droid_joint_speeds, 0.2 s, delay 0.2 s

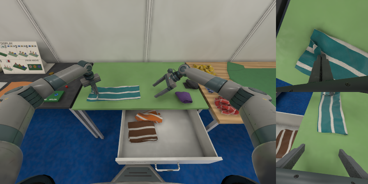R joints 65 38 -77 74 111 -62 -68, 689 -138 867, -1 67 -74, 100 1 0, 110. L joints 66 39 -74 70 72 -84 65, 708 352 818, 0 1 -100, 59 -81 0, 3. Torso joints 745. Base. Head 0 48. Camera 136 0 1468, 67 0 -75, 0 -100 0

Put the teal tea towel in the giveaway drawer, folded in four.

[0.00, 0.00, 0.00, 0.00, 0.00, 0.00, 0.00, 0.14, -0.02, 0.10, 0.08, 0.13, 0.07, 0.06, -0.01, 0.98, 0.000, 0.000, 0.000, 0.00, 0.00, 0.00]
